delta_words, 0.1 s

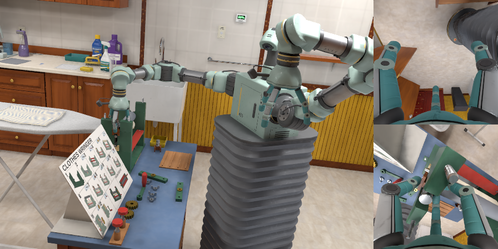R -269 616 1557, -1 100 -3, 12 3 99, 34, tips 0 -41 148, 16 8 146, -14 9 145. L 289 312 967, 0 100 0, -37 0 93, 142, tips 0 82 147, 71 -41 147, -71 -41 147. Base. Camera 840, 3 35 94, 100 -9 0

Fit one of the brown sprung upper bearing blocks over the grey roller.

R down 3 near 1 tipaway 0 close 15t500507500i499501500m499500501 L right 0 B500500500
